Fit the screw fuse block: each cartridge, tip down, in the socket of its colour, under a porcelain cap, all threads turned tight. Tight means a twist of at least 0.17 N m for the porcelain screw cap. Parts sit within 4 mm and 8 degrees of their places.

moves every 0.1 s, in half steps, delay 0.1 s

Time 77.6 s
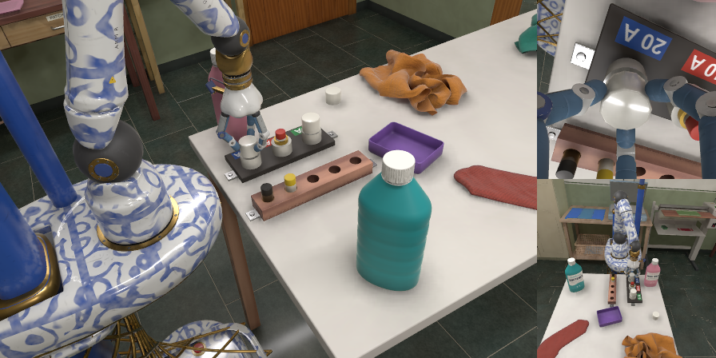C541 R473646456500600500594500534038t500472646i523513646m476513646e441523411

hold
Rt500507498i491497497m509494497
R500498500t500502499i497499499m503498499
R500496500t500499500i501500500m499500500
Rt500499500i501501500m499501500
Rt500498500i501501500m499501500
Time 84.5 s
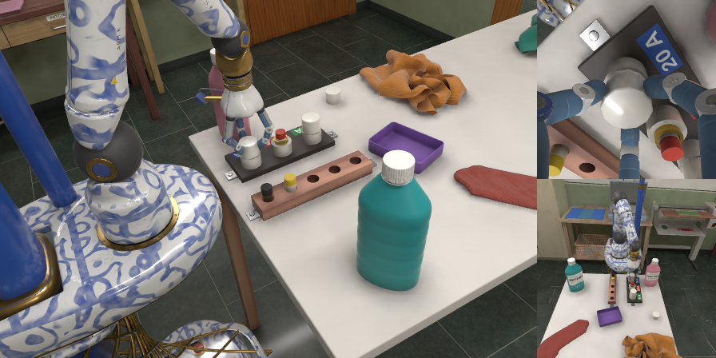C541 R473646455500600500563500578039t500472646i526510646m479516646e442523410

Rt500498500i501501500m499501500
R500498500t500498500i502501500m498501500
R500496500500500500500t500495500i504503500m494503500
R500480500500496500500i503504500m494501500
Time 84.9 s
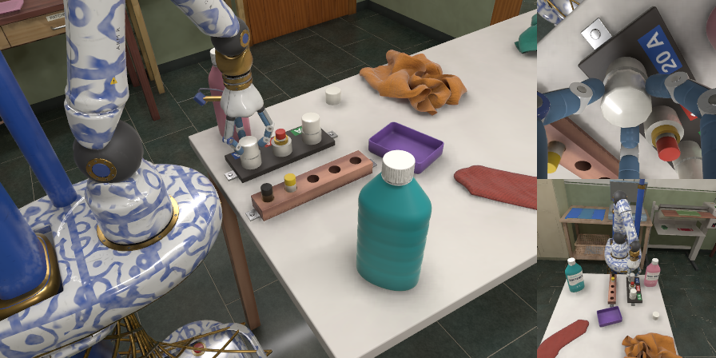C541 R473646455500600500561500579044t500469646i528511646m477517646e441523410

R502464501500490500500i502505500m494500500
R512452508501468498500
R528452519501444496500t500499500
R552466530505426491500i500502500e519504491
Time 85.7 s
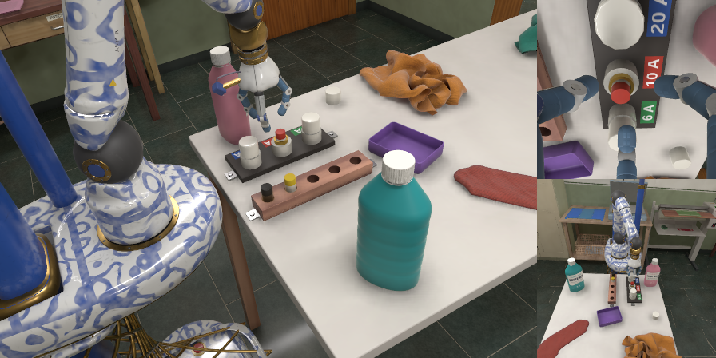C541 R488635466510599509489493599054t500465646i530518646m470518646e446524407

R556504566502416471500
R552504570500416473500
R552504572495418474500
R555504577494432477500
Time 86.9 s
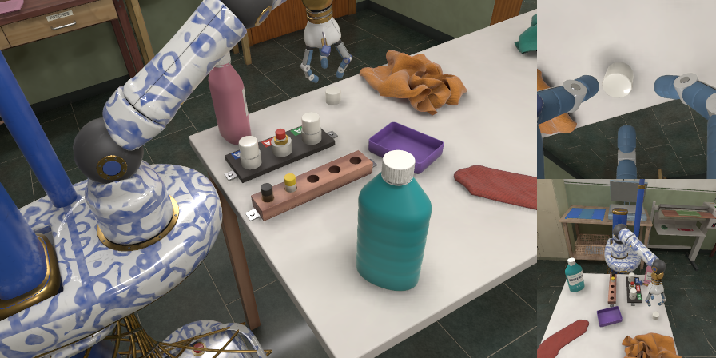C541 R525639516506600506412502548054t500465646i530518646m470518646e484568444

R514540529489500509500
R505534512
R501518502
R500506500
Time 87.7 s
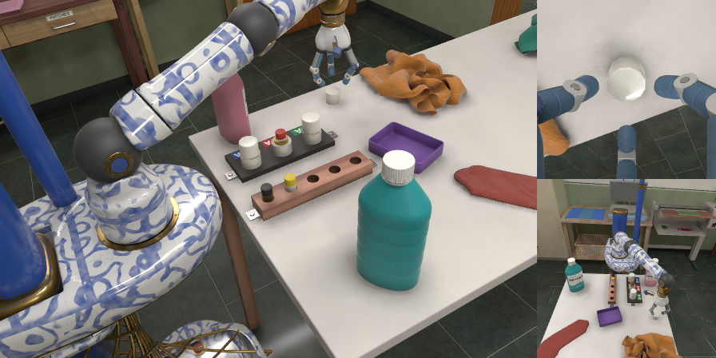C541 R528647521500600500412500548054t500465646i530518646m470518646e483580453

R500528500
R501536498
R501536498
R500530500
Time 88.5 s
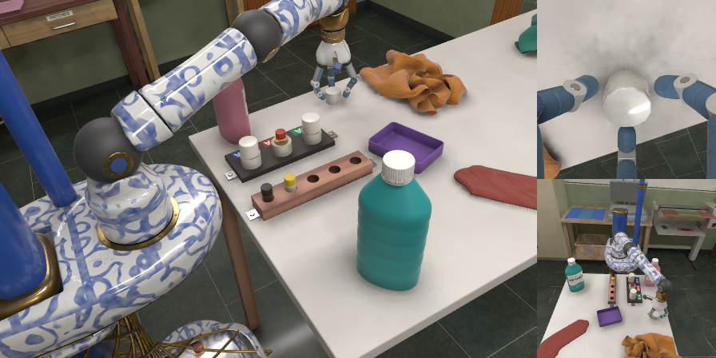C541 R528657521500600500412500548054t500465646i530518646m470518646e485584453

R500500500
Rt500502500i499499500m502499500
R500502500t500507500i494496500m504498500
Rt500509500i492495500
R500502500t500504500i497498500m504498500
Rt500504500i497498500m504497500
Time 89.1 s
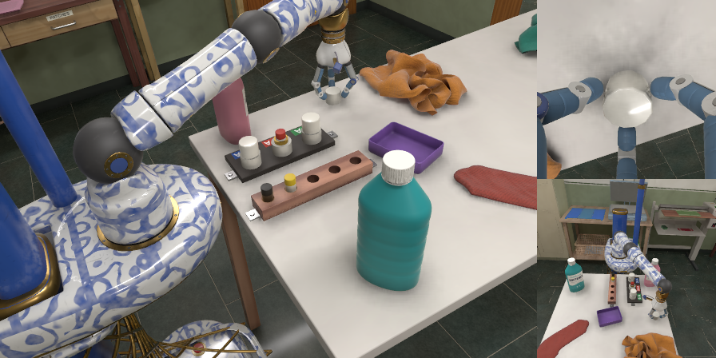C541 R528657521500600500412500548043t500472646i525514646m473516646e485584453

Rt500499500i501500500
R500498500t500504499i495497499m504497499
R500486500500498500500t500511496i485492494m513492494
R498468499500492500500t500519492i477487488m521488489
R497446497500474500500t500519492i477487488m523487488
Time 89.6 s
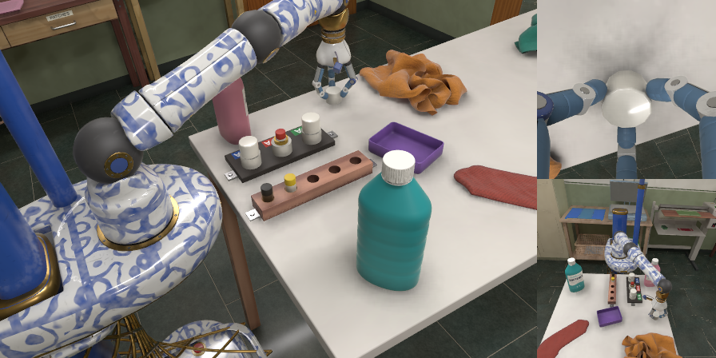C541 R528655521500600500412500547038t500474646i523513646m475514646e484583453

R496430493503456497500
R486422475507442492500i479488489e512424437
R471422456511434484500
R458442436513430479500
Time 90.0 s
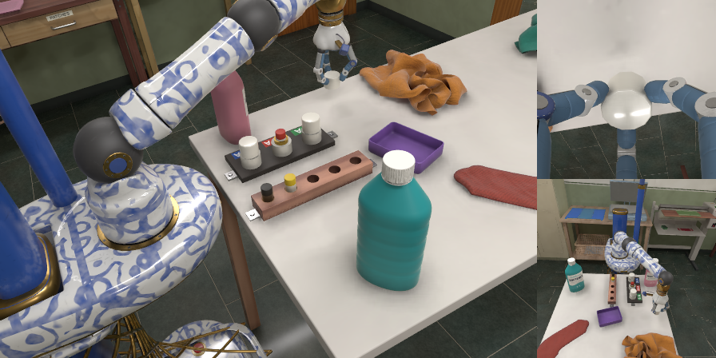C541 R526641518504600503401504514036t500475646i522513645m476514646e486567441

R446468420514428475500
R440486407508424473500
R436494400501422475500
R434498399490420485500e469450399
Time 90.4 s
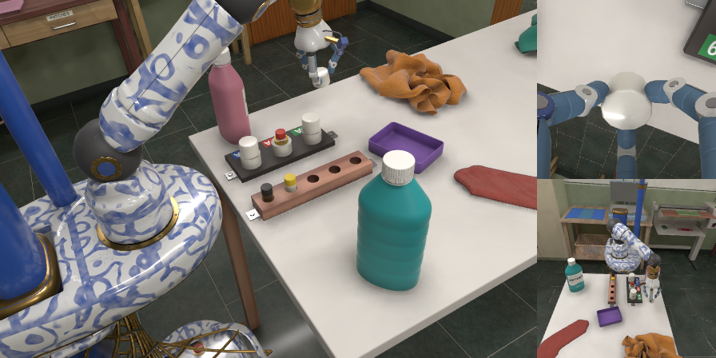C541 R515634501518597517410523462036t500475646i522513645m476514646e480546414

R436500400479420492500e480474413
R440500405475422501500
R442498408472422511500
R446498415473428515500e515516442
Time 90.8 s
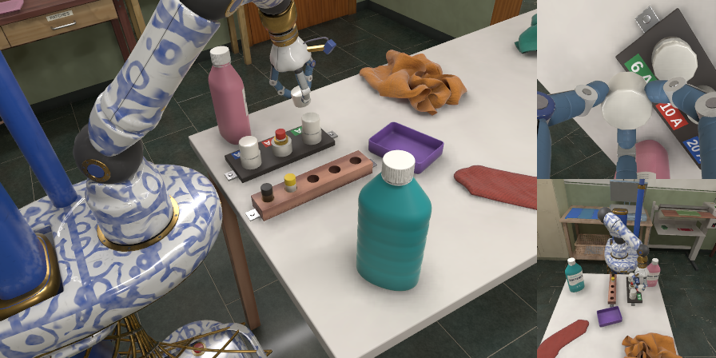C541 R501634480514598512448518417036t500475646i522513645m476514646e476542398

R454502428477440516500e535540444
R468506447483454514500e543552452
R480510463491466510500e549564462
R487510480494480507500e543558475
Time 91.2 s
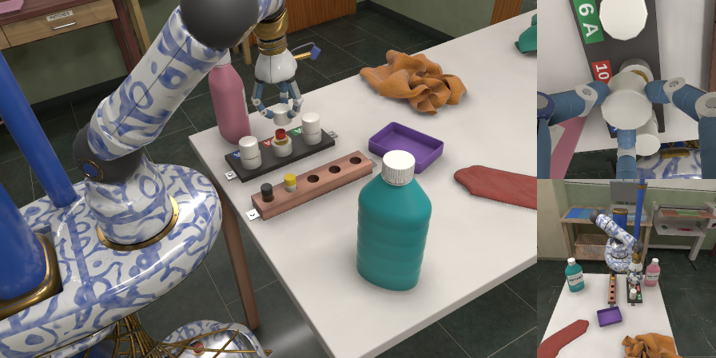C541 R493635466502600501485502401036t500475646i522513645m476514646e484551387

Re530540490
hold
hold
hold
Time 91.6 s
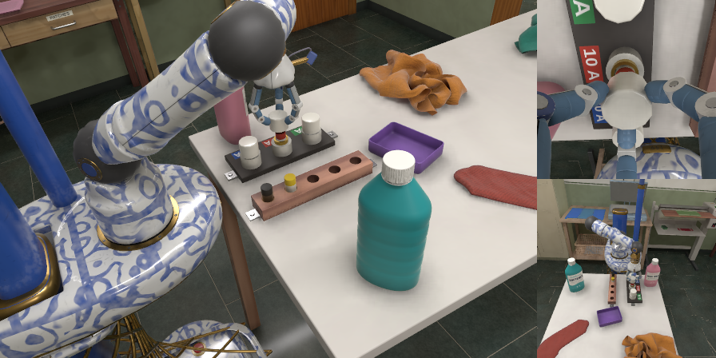C541 R491636465500600499491499400036t500475646i522513645m476514646e487556386

R501516502500496500500
R501532504500492500500e517524505
R501534504500492500500e520530502
R502526501500494500500e515524500
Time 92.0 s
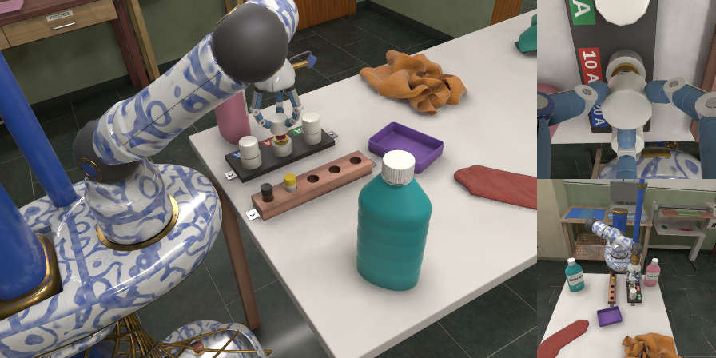C541 R491640465500600499494499400036t500475646i522513645m476514646e490560386

R500520500500496500500
R500516500500500500500
R500508500500516500500
R501504498500538500500
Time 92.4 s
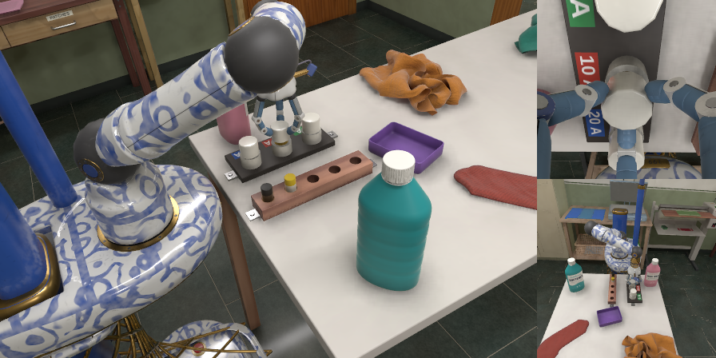C541 R492644465500600499495499400036t500475645i522513645m476514645e491561387

R501504498500568500500
R501504498500594500500e480468511
R500504500498606499500
R500504500498608499500
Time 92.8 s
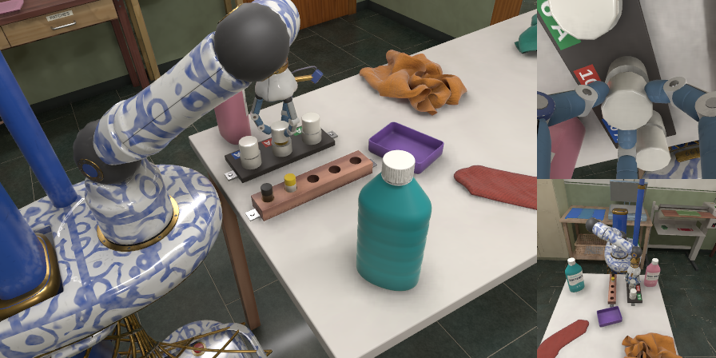C541 R492644465500600500445500417036t500475645i523513645m476514645e487555389

R500504500500610500500e472462519
R500504500500610500500
R500504500500610500500
R499504502500608500500
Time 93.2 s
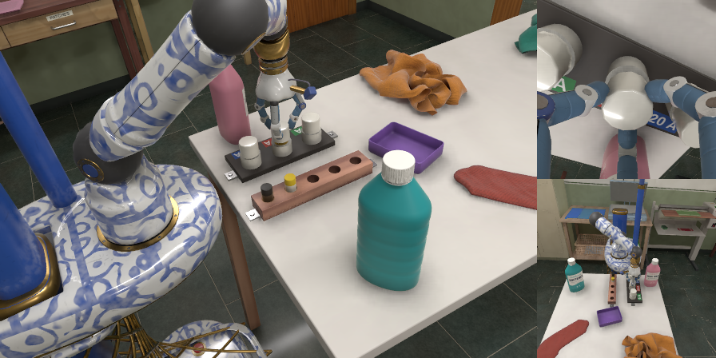C541 R492644465501600500402501480036t500475645i523513645m477515645e480546393

R499504502499608502500e469468526
R499504502499610502500i478488489m520486490
R499504502500610500500
R499504502500610500500e471474529
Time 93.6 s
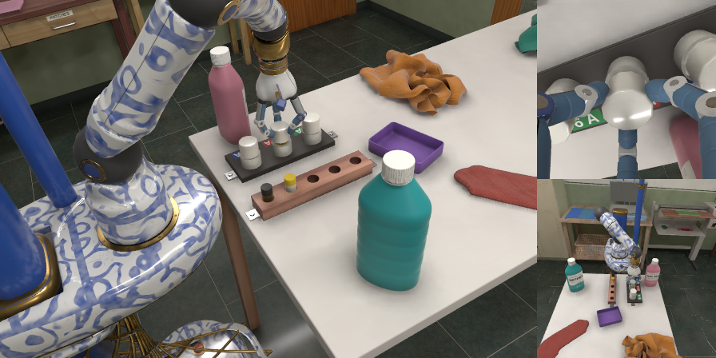C541 R491644465500600499417501556036t500475645i523512645m477515645e472538399

R501504502500608500500
R501506502500608500500
R501506502500608500500
R501504502502610501500
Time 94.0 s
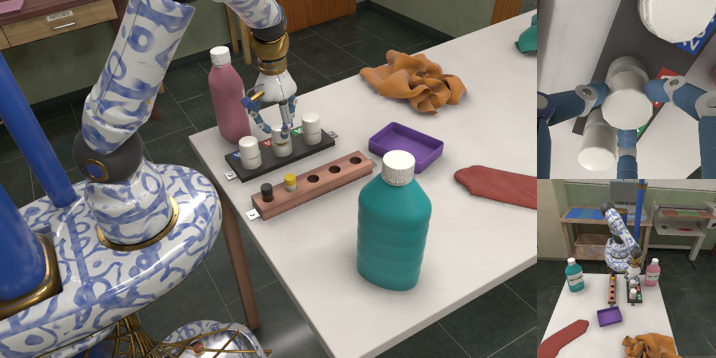C541 R491644465501600499481501598036t500475645i523512645m477514645e466534405

R501504502502610501500
R501506502500608500500e481492522
R501506502500590500500
R502504501500568500500
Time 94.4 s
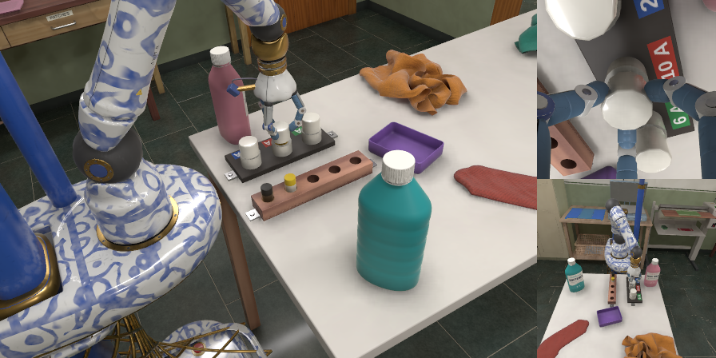C541 R491645465500600499555501584036t500475645i523512645m477514645e461531409

R502504501502540501500
hold
hold
R502502501t500513494i483492492m515490493
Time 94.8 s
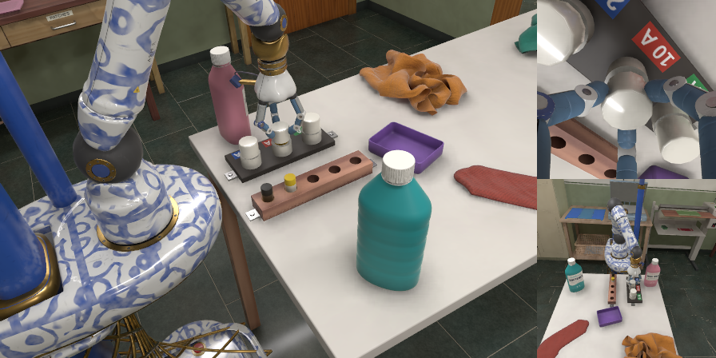C541 R491645465500600500573500568036t500475645i523512645m477514645e460531410

R502500501t500505498i494497498m505496498
Rt500499500i501500500m499500500
Rt500499500i501501500m499501500
R500500500t500499500i501501500m499501500
R500500500500498500500t500498500i501501500m499501500
R500500500500484500500t500495500i504503500m496502500
R500500500500466500500t500494501m495503501
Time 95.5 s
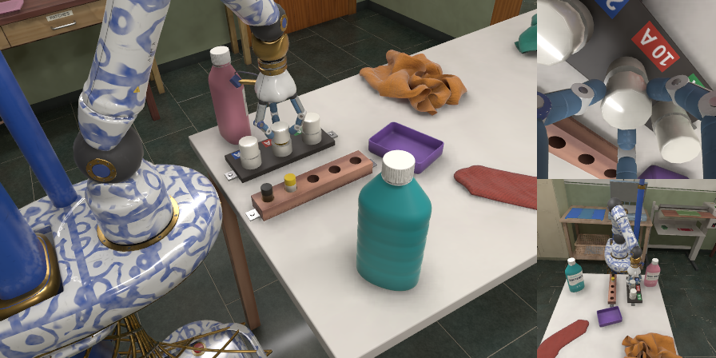C541 R491645465500600500572500570042t500471646i525514646m474515645e460531410

R500500500500436500500i504503501m497502501
R500500500500408500500
R502500501500394500500e528514475
R502498499500394500500
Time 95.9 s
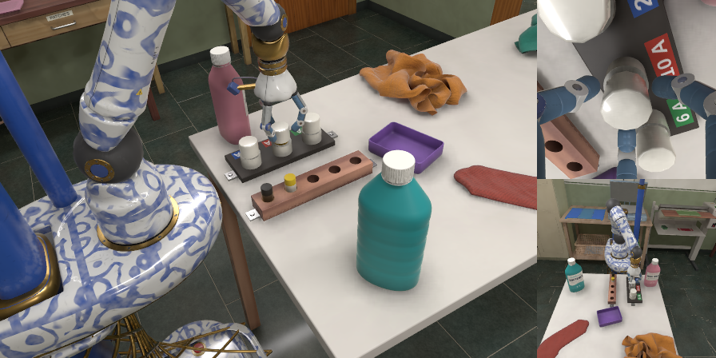C541 R491645465500600500527500596052t500466647i530517646m471517646e464533407

R501498498500392500500
R500500500500394500500m499500500e533520472
R499500502500392500500
R502500501500394500500
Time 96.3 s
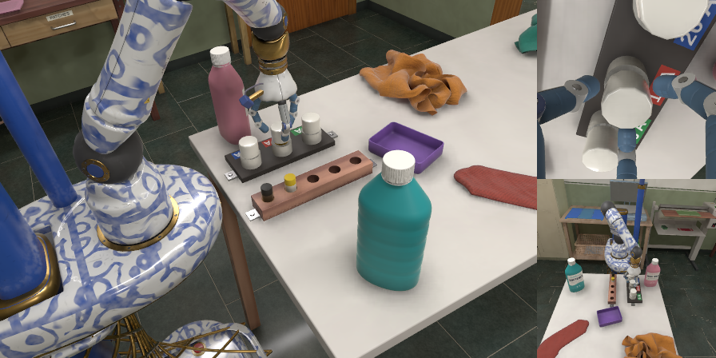C541 R491644465500600499450501587052t500466647i530517647m470517646e470537401

R500500500500394500500
R500500500502394501500e536534469
R500500500502394501500
R501500498500394500500
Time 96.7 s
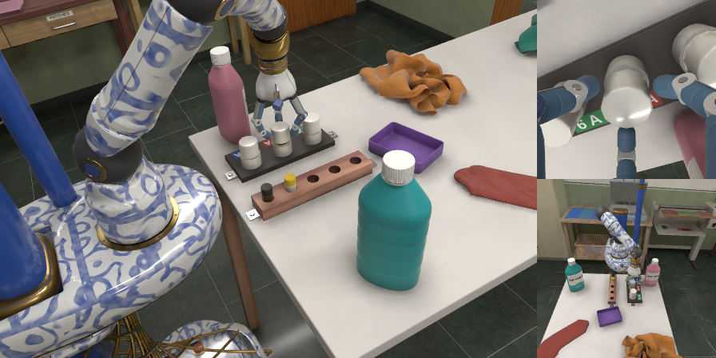C541 R492644465500600500404500526053t500466647i530517647m470517646e478543395

R500500500501392498500
R500500500500394500500e536542477
R500500500500392500500
R500500500500394500500
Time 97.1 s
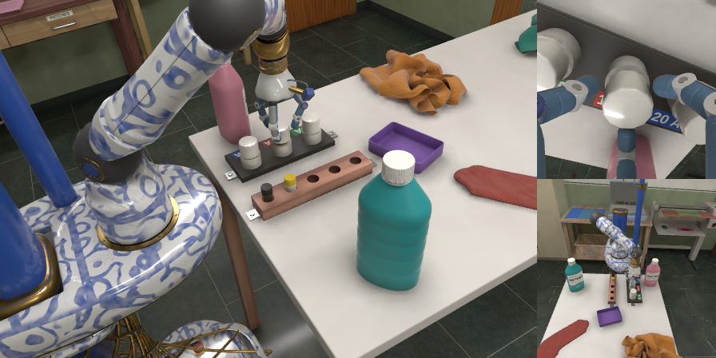C541 R492644465500600499414500450053t500466647i530517647m470517646e485552390

R499500502500394500500
R500500500500396500500
R500500500502414501500
R500500500502438501500
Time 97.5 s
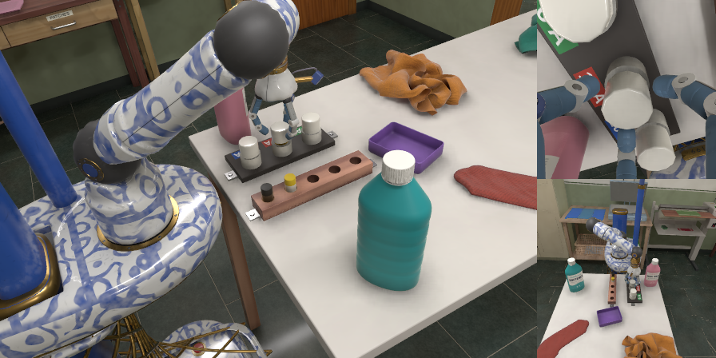C541 R492644465500600499472499404053t500466647i530517647m470517646e490559387

R500500500500462500500e512520495
R500500500498482499500
R500500500500494500500
R500500500500498500500
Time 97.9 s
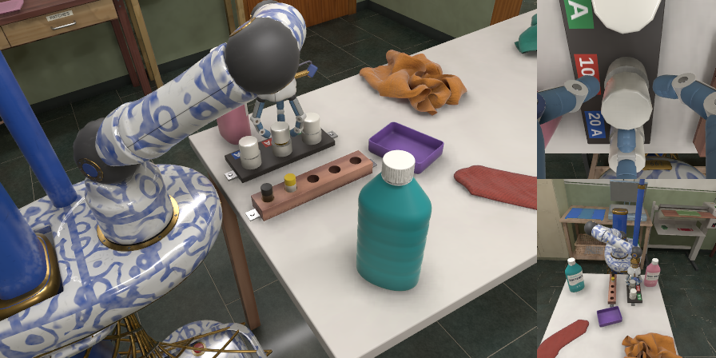C541 R492644465500600499497499400053t500466647i530517647m470517646e492562387

hold
hold
R498502499t500505500i496498500m504498500
hold
